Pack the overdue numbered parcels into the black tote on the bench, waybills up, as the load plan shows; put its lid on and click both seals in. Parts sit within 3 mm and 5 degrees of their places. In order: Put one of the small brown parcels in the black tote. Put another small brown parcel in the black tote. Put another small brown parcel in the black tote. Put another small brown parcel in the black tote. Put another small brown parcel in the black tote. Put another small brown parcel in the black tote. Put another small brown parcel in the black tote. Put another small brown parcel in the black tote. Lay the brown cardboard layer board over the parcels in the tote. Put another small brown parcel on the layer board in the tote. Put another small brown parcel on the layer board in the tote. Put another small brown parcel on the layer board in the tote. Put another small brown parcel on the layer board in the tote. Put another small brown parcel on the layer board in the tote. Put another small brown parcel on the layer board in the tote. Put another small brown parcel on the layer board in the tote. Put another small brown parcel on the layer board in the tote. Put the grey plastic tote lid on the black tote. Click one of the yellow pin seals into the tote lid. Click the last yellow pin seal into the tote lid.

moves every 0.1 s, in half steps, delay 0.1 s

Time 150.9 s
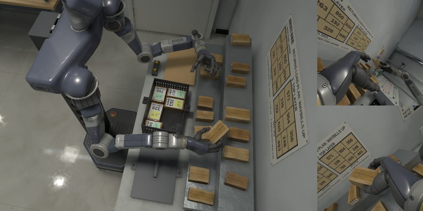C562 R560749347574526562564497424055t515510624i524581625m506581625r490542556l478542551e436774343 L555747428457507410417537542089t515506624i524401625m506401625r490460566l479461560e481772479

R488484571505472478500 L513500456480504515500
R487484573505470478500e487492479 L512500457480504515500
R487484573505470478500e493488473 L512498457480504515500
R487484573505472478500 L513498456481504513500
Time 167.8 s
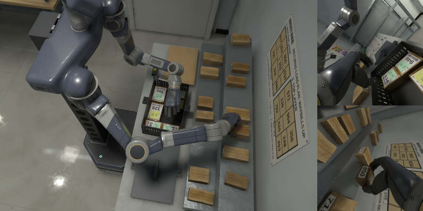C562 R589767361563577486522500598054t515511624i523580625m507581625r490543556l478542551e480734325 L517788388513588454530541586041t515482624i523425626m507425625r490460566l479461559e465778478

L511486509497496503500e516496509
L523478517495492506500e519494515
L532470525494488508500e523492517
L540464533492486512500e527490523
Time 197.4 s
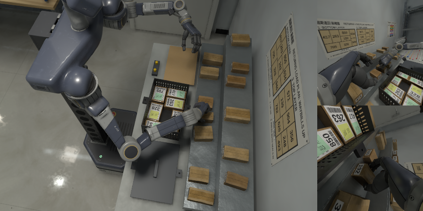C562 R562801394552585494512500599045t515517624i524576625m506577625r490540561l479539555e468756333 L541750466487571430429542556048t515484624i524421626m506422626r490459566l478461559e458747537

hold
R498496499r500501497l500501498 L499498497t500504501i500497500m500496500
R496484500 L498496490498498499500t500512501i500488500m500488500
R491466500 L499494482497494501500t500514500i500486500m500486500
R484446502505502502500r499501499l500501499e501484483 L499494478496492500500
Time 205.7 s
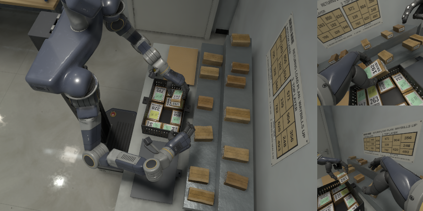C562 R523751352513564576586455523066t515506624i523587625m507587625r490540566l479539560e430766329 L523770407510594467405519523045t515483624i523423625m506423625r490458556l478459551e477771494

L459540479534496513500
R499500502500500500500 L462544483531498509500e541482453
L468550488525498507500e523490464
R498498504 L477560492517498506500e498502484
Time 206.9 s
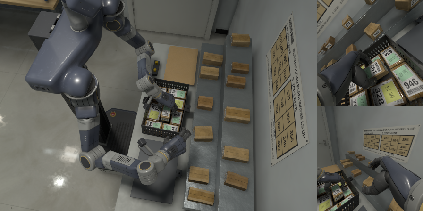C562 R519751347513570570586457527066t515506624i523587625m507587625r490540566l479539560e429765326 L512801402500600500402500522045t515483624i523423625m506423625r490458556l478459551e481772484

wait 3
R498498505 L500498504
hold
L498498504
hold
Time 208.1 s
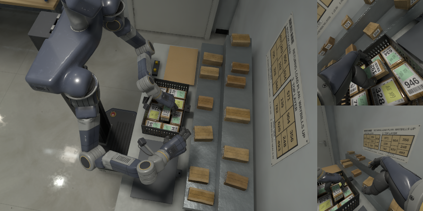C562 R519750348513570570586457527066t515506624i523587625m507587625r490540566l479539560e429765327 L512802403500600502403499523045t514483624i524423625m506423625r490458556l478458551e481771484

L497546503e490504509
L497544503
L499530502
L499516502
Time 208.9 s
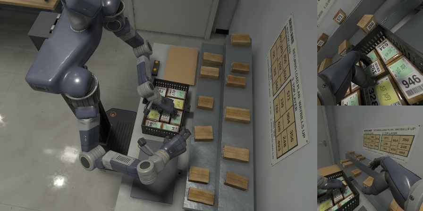C562 R519751348513570570586457527066t515506624i523587625m507587625r490540566l479539560e429765327 L512814403500600503403499523044t514483624i524423625m506423625r490457556l478458551e478773486

hold
L500498500500498500500
L499498502
Lt502485497
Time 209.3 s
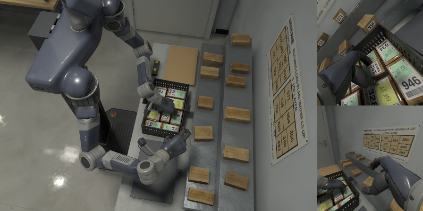C562 R519751348513570570586457527066t515506624i523587625m507587625r490540566l479539560e429765327 L512814402500600503402499521044t514483624i524423625m506423625r490457556l478458551e478773485

hold
Lt502489499i500505500m500506499
Lt500496500i500502500m500502500
Lt499501500i500499500m500499500
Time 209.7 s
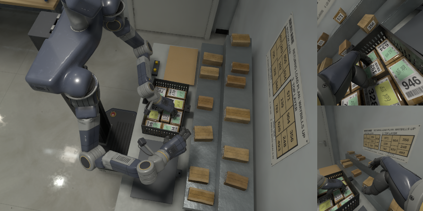C562 R519750348513570570586457527066t515506624i523587625m507587625r490540566l479539560e429765327 L512814402500600503402499521045t515483624i524423625m506423626r490457556l478458551e478773485

Lt499502500i500498500m500498500
Lt499503500i500497500m500497500
Lt500504500i500496500m500496500
Li500497500r500500501l500500501
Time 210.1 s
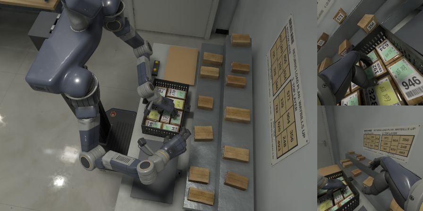C562 R519750348513570570586457527066t515506624i523587625m507587625r490540566l479539560e429765327 L512813402500600503402499521051t514486624i524420625m506420626r490457556l478458551e478773485

Lr500500503l501502503
Lr500501503l501503504
Lt501500500r500502506l500501504
Lr500501504l500500502
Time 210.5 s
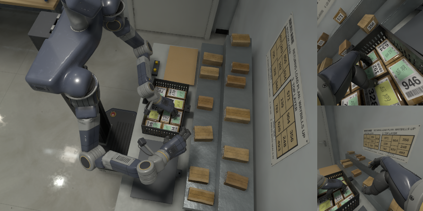C562 R519750348513570570586457527066t515506624i523587625m507587625r490540566l479539560e429765327 L512813402500600503402499521056t514489624i524418625m506418626r490458559l478460554e478773485

Lr500500504l500500502
Lr500500502
L495498502r500500502l500500502
L486486502499502506500r500500502
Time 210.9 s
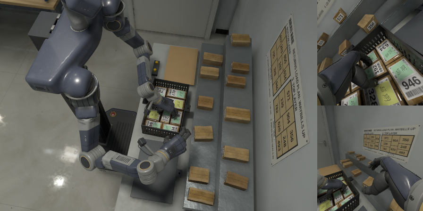C562 R519750348513570570586457527066t515506624i523587625m507587625r490540566l479539560e429765327 L512813402500600503402499521056t515489624i524418625m506418626r490459564l478460557e478773485

L472476503501506513500r500500502l501500502
L463478505501508518500r500501501
L463488505501508518500r500501501
L476500505501504513500l500501501
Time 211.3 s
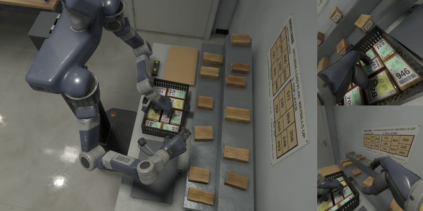C562 R519750348513570570586457527066t515506624i523587625m507587625r490540566l479539560e429765327 L505810403490599504404489526056t515489624i524418625m506418626r490460566l479460559e478773485

L489510504
L498512504
L501508503
hold
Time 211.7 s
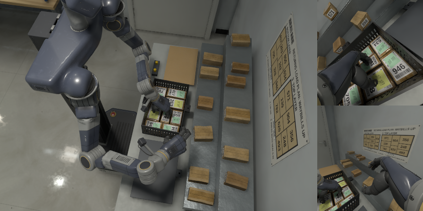C562 R519750348513570570586457527066t515506624i523587625m507587625r490540566l479539560e429765327 L503811403486599504405485527055t515489624i524418625m506418625r490460566l478461560e477773485

Lm500499500
L499502502500500500500
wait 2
L498502505
hold
L497502507i499499500m500499500
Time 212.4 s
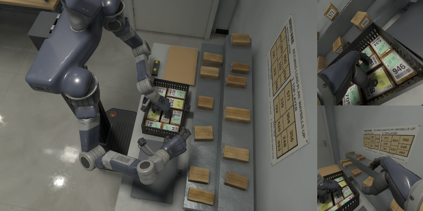C562 R519751348513570570586457527066t515506624i523587625m507587625r490540566l479539560e429765327 L503811403486599504405486527055t515489624i524418625m506418625r490460566l478461560e476774485

L499502508
L499502508
L499502508
L497502507
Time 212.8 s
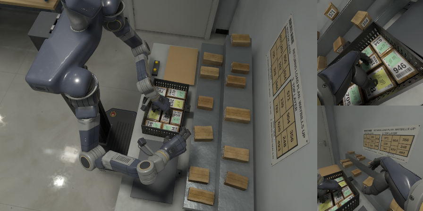C562 R519750348513570570586457527066t515506624i523587625m507587625r490540566l479539560e429765327 L503811404486599504405486527056t515489624i523418625m506417625r490460566l478461560e475774486

hold
hold
hold
L498504505e505498502
L497504507
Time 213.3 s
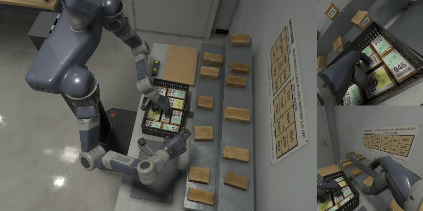C562 R519750347513570570586457527066t515506624i523587625m507587625r490540566l479539560e429765327 L503811404486599504405486527056t515489624i523417625m506417625r490460566l478461560e475774487

L498504510i500501500
L498504510
L496504509
L496504509
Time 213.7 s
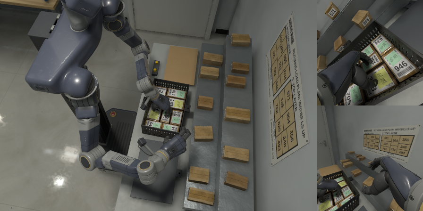C562 R519750348513570570586457527066t515506624i523587625m507587625r490540566l479539560e429765327 L503811406486599503405486527056t515489624i524418625m506417625r490460566l478461560e475774488

L496504509m500501500
L496504509
hold
hold
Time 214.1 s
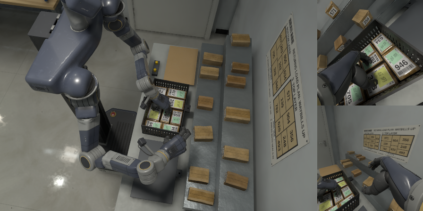C562 R519750348513570570586457527066t515506624i523587625m507587625r490540566l479539560e429765327 L503811407486599503405486527056t515489624i524418625m506418625r490460566l478461560e474774489

L498502505
hold
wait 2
L498490504
L498472504i500501501
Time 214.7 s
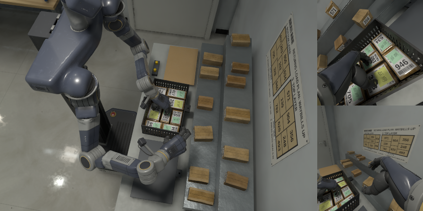C562 R519750348513570570586457527066t515506624i523587625m507587625r490540566l479539560e429765326 L503811407486599504405486527055t515489624i524418625m506418625r490460566l478461560e474774489

L503438503
L507412508i501500500e543482482
L510406513500502496500i500500499e547480488
L510420517499502493500e537482495
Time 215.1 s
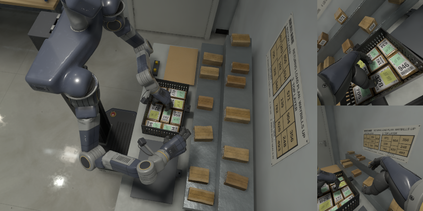C562 R519750348513570570586457527066t515506624i523587625m507587625r490540566l479539560e429765327 L504797408486599504405486527055t515489624i524418626m506418625r490460566l478461560e479772487

L507452514
R498498504
hold
hold
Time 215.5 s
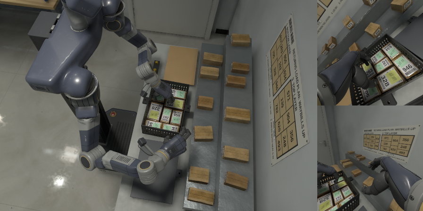C562 R519750348513570570586457527066t515506624i523587625m507587625r490540566l479539560e429765327 L505788410489599504405488528055t515489624i524418625m506418625r490460566l478461560e484770486

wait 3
L499500502
hold
hold
L507486523495502487500t500496500i500504500m500504500
L517474545492504474500t500488500i500512500m500512500e471504559
L521476560491506467500t500488500i500512500m500512500e481486590
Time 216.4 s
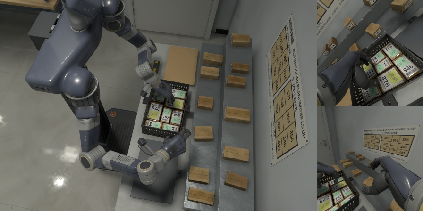C562 R520751347513570570586457527066t515506624i523587625m507587625r490540566l479539560e429765327 L506787411493600502404492528054t515488624i524419625m506419625r490460566l478461560e483770488

L523488565491506467500t500499500i500500501m500501500e491464612
L524498568490504469500t500495499i500502500m500502499r500500499l501500499e487448621
L524502570489504475500t500497500i500503500m500503500r500499500l501500500
L525508572490500489500
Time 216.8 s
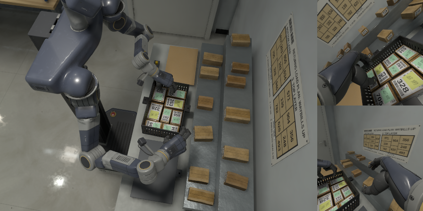C562 R519750348513570570586457527066t515506624i523587625m507587625r490540566l479539560e429765327 L513784424517598495407518532038t515479624i524426626m506427625r490460566l479461560e479763510

L526514575488494501500t500499500i500502500m500500501e448444591
L528520578487490514500t500493498i499505499m500503499r500500498l500500499e442446577
L532522580488486523500t500498500i500501500m500501500r500501500l500499500
L535524579485486528500t500494499i500503499m500504499r500500499l500500499
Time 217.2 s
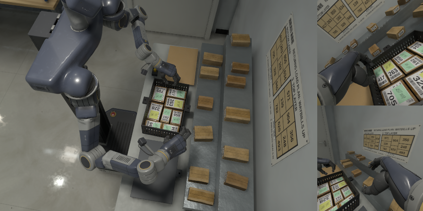C562 R519750348513570570586457527066t515506624i523587625m507587625r490540566l479539560e429765327 L519787440518597487406521527028t515474624i524432625m506431625r490459566l479461560e469750532

L535526579484486530500t500503501i500498500m500499500r500500501l500500501
L534526581486484531500
L532526580486484531500i500498501m500498501
L529524577485482528500e504430526
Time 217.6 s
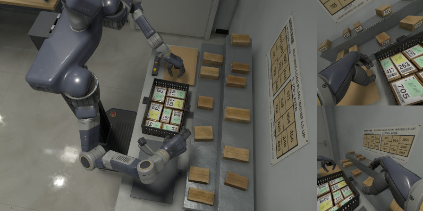C562 R520750348513570570586457527066t515506624i523587625m507587625r490540566l479539560e429765326 L526793457499597477401502515026t515473624i523433625m506432625r490460566l479461560e462736542

L526520573487480525500e507436518
L522516569490476522500
L516512566493472521500
L511510564495470520500
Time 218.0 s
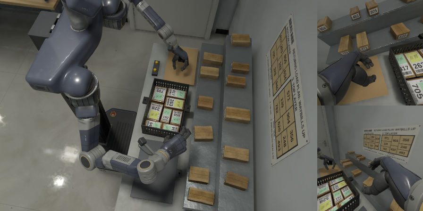C562 R520750348513570570586457527066t515506624i523587625m507587625r490540566l479539560e429765327 L531797473485593466401484500028t515475624i523432626m506431626r490460566l479461560e462723547

L509508563499468517500
L508506561499466517500
L508506561499466517500e497490503
L508506561499468517500e501488503
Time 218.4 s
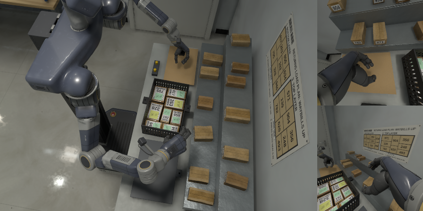C562 R519750348513570570586457527066t515506624i523587625m507587625r490540566l479539560e429765327 L534799487481589459407470477028t515475624i523432626m506431626r490460566l479461560e460720548

L508508561499468517500e502494501
L509508559499466517500e502494501
L510506561500468515500e507496499
L510506561500468515500e509494500
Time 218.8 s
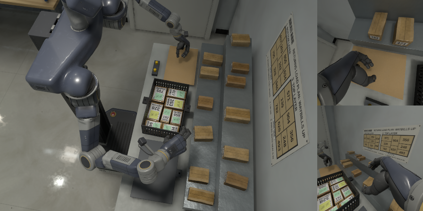C562 R520750348513570570586457527066t515506624i523587625m507587625r490540566l479539560e429765327 L536801500480586453421458456028t515475624i523432626m506431626r490460566l479461560e459718548

L508506561499468517500
R498498499 L508506561499468517500
L508506561499466517500
L508506561500466515500
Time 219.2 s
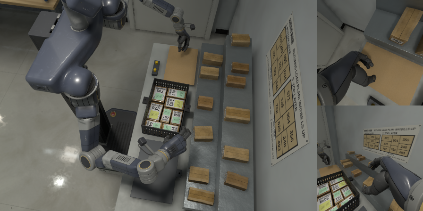C562 R520750348513570570586457527066t515506624i523587625m507587625r490540566l479539560e429765326 L538802513482583448440449439028t515475624i523432626m506431626r490460566l479461560e461718548

L508506561500468515500e520498496
L508506561499468517500e527494494
L508506561499468517500
L508506556498468514500
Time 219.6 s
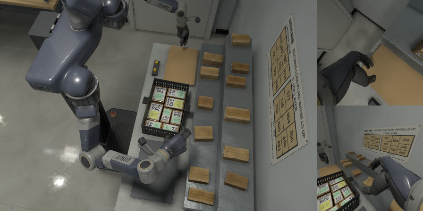C562 R520750348513570570586457527066t515506624i523587625m507587625r490540566l479539560e429765327 L540804527485581443464442427028t515475624i523432626m506431626r490460566l479461560e465718547

L506506551499470513500
L504504535500480509500
L502500516500492504500
L498500504
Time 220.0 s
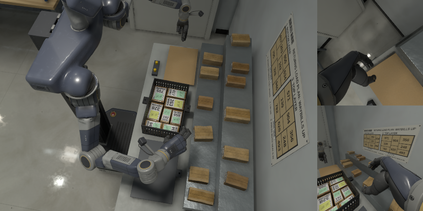C562 R520750348513570570586457527066t515506624i523587625m507587625r490540566l479539560e429765327 L542805537490579439486438423028t515475624i523432626m506431626r490460566l479461560e469719546

hold
hold
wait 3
L496496498
hold
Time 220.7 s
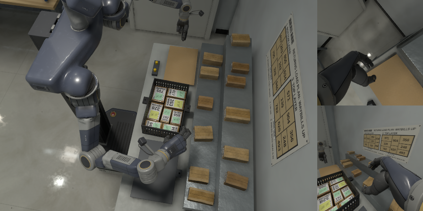C562 R520750348513570570586457527066t515506624i523587625m507587625r490540566l479539560e429765327 L542806538490578439486438423028t515475624i523432626m506431626r490460566l479461560e470719546

hold
hold
L497524497502500501500
L496550494504500500500e515518491
L497560492506500501500e516526488
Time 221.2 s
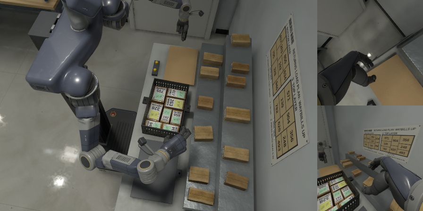C562 R520750348513570570586457527066t515506624i523587625m507587625r490540566l479539560e429765327 L542807538490579439487438422028t515475624i523432626m506431626r490460566l479461560e470720545

L499556493e513530486
L498542490503500499500e509524489
L495528491e505514494
L493516486
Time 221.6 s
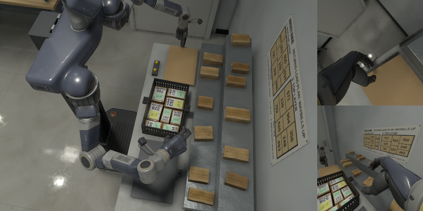C562 R520750348513570570586457527066t515506624i523587625m507587625r490540566l479539560e429765327 L542819536490580442487441421028t515475624i523432626m506431626r490460566l479461560e473726543

L494508480
L495502478
L495500478
L494500480
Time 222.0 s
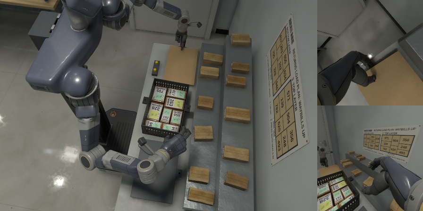C562 R520750348513570570586457527066t515506624i523587625m507587625r490540566l479539560e429765327 L541822532490581442487441420028t515475624i523432626m506432625r490460566l479461560e472727543

L496500485
hold
hold
hold
